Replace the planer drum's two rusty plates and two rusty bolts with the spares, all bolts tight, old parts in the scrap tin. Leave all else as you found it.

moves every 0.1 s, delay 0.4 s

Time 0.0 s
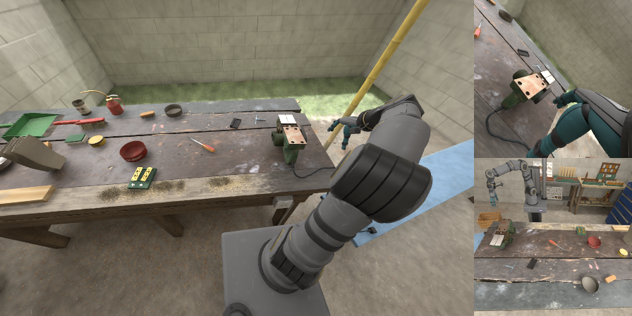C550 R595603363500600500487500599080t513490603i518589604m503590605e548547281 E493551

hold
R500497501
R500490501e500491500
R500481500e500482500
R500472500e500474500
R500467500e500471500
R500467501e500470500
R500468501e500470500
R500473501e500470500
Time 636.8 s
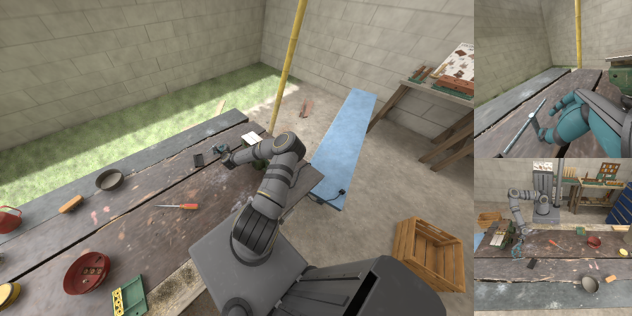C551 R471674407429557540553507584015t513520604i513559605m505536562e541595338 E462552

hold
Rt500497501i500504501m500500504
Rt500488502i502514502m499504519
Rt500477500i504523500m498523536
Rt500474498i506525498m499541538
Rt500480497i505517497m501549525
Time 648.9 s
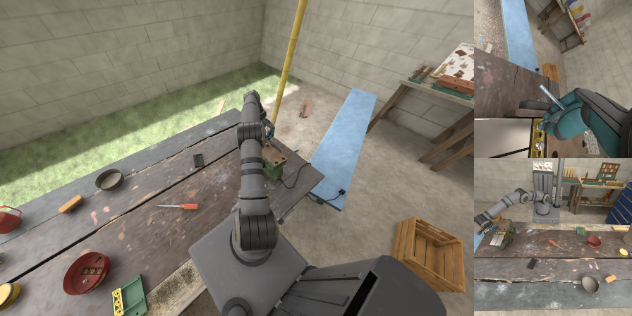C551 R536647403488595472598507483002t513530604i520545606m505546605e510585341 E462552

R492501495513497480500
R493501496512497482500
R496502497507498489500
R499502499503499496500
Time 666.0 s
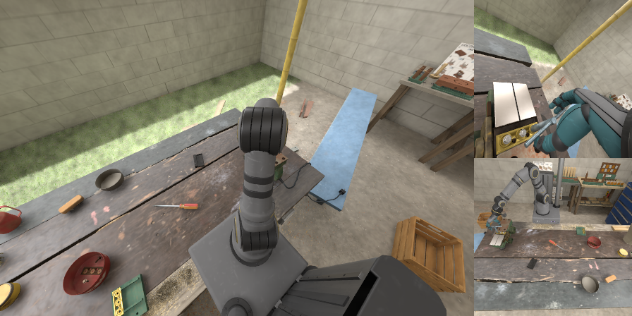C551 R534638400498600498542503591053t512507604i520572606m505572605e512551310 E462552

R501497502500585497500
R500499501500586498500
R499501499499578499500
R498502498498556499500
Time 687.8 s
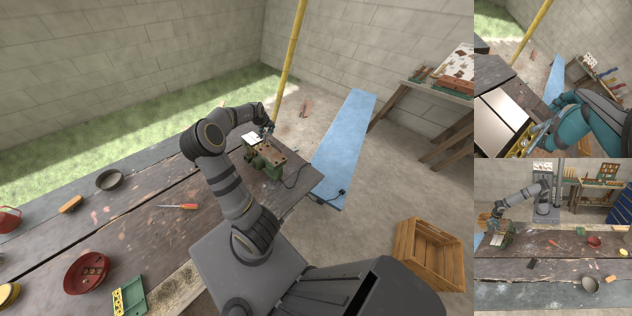C551 R535638401499600500581501558048t507510604i520570606m507571606e480567318 E462552

R500499499
hold
R499499500500493500500t503505500i500495500m499494500
R500499499499474500500t503510499i500493499m499492499
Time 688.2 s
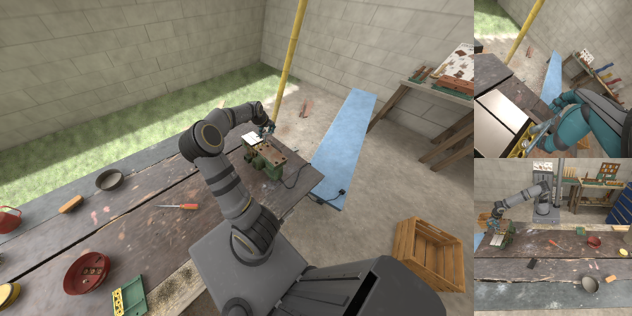C551 R535638401499600500582501557049t509509604i520570606m506571605e479569319 E462552

R500500498499454500500t503512499i500492499m499491499
R500499498500443500500t503511499i500494499m500493499
R499497499501441500500t502508499i500495500m500494499
R498494499502441499500t501506499i500495500m500495499
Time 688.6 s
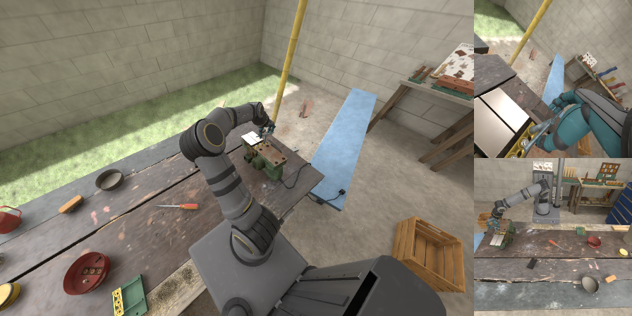C551 R535638401499600500579501561046t510510604i520568606m506570605e480567318 E462552

R499492500503441499500t500497501i500500501m500500501
R499492500503455500500t499499501i500497500m500497501
R500493501503472500500t499496501i500500501m500500501
R499496502t500502500i500498500
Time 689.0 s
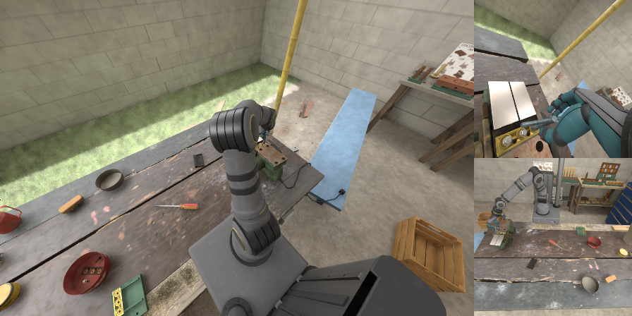C551 R535639400499600497536503593026t513522603i520561605m505561604e499555314 E462552

Rt500501500i500498500m500498500
Rt500502500m500499500
Rt500498501i500499500m500500501
Rt500500501i500499500m501500500
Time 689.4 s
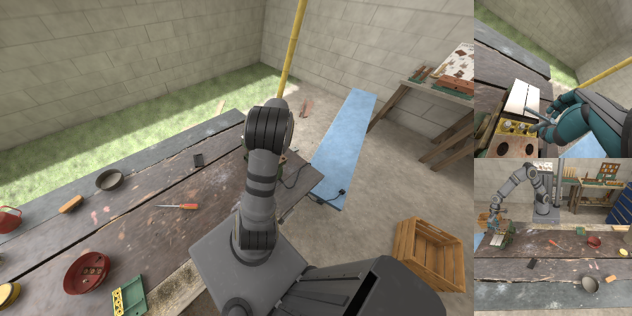C551 R534637400501600499492501600025t513521604i520559605m505559605e515552311 E462552

Rt500499500
Rt500501500m500498500
hold
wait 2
R501502501500495500500
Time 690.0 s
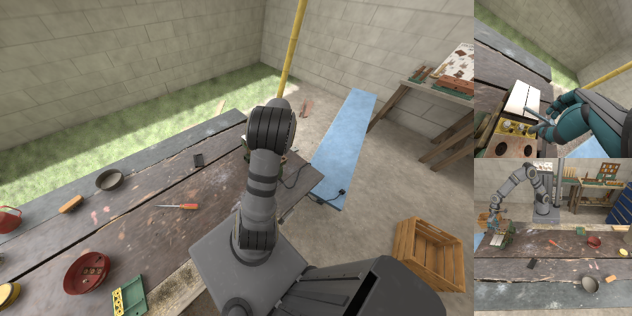C551 R534637400500600500490500599023t513521604i520556605m506557605e516552311 E462552

R501505501499490500500
R502508501499484500500
R503510501499481501500
R503512501499481501500
R503515501499483501500
R502521500499488501500
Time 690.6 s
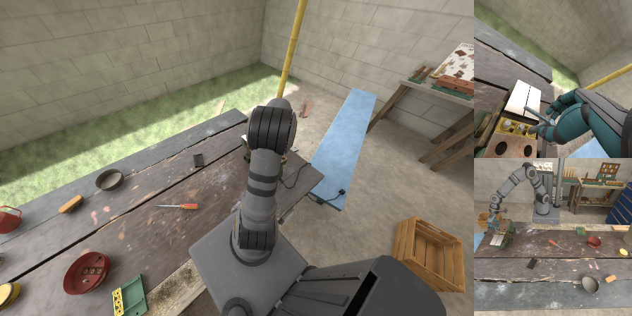C551 R535638400500600500486500599022t513522605i520556605m505557605e517552312 E462552

R501524500
R500520499
R500512500500499500500
hold
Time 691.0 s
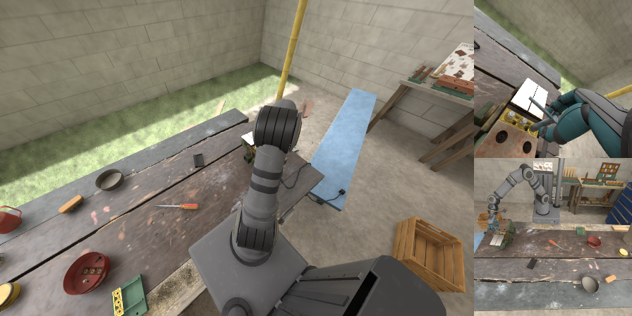C551 R535641401500600498468502595022t513522605i520556605m505557605e521555315 E462552

Rt500503500i500498500m500497500
Rt500505500i500495500m500495500
Rm500495500
Rt500505500i500495500m500495500
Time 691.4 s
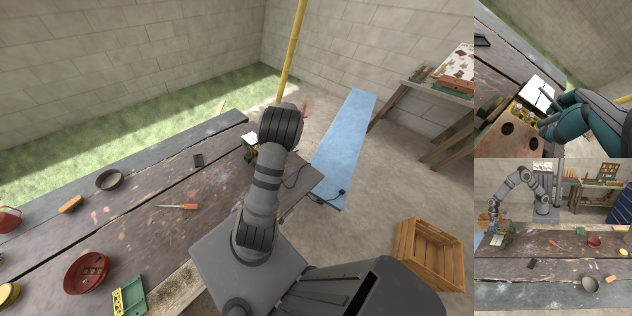C551 R536647400499600498462502592022t513522605i520556605m505557605e523557318 E462552

Rt500505500i500495500m500495500
Rt500505500i500495500m500495500
Rt500505500i500495500m500494500
Rt500502500i500499500m500494500
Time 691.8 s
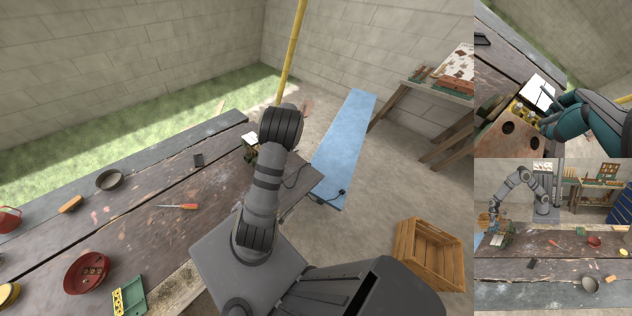C551 R536648400500600498462502592014t513526605i520553605m505553605e523557318 E462552

Rt500503499i500498499m500498499
Rt500508497i499496498m500497497
Rt501509497
R499500500m500496497
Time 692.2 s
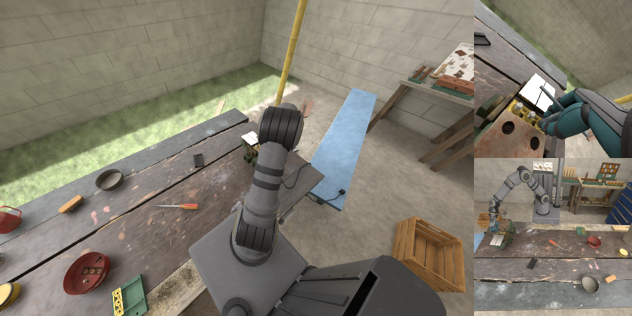C551 R536648400500600498462502592006t513530605i520548606m505548606e523557318 E462552

hold
hold
R499492500499503500500
R499486499499508499500m499495498
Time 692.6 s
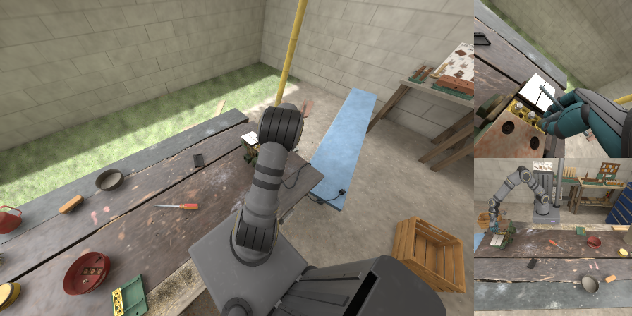C551 R536648400500600498462502592004t513531604i520548605m505548606e523557318 E462552

R498484499497518499500t501508497
R498488499495529498500
R498492499493538497500t501509497i499494498
R498494499492544497500
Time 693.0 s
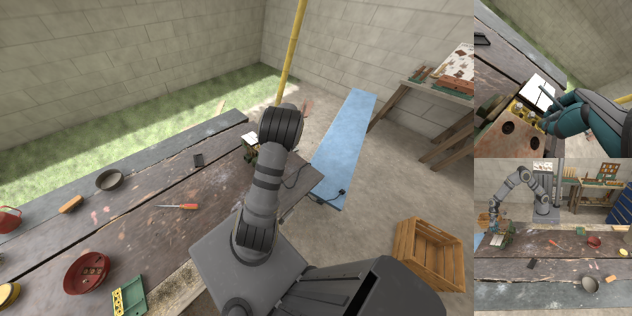C551 R536648400500600498462502593004t513531604i520548605m506548605e523557318 E462552

R498494499492547496500t501509497i498492498
R498494500493549496500
R499493500493549497500i498492497m500497499
R499493500493549499500t501509497
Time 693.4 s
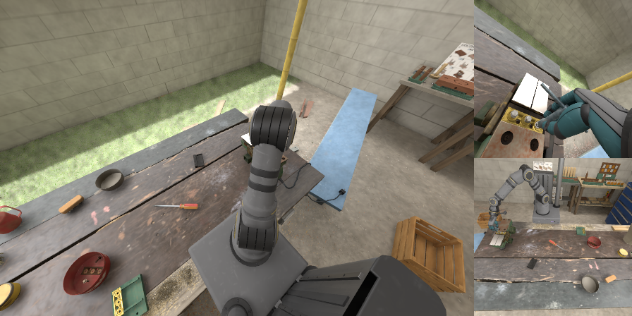C551 R535644400500600493486507599002t513532604i521548605m505545605e517555316 E462552

R500493499492549501500e455525517
R500493499492549502500e463528519
R500494499492547502500
R499495498493544502500
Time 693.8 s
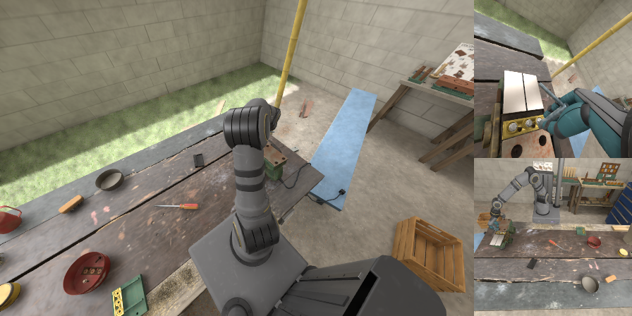C551 R535643399497599484534516593002t513532604i520548606m505545604e503556317 E462552

R499496498494537502500
R500497498495530501500
R500498499497519501500
hold
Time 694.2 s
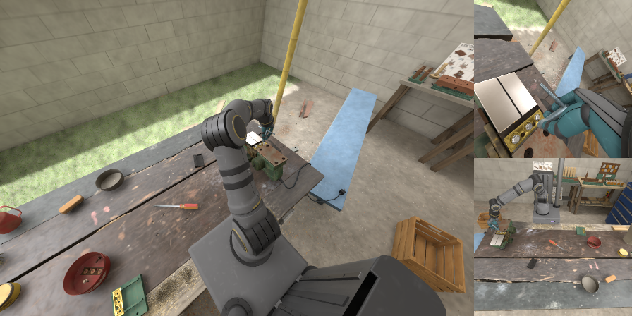C551 R535641398486597480574524563001t513532604i521548606m505545605e492563322 E462552

hold
hold
hold
hold
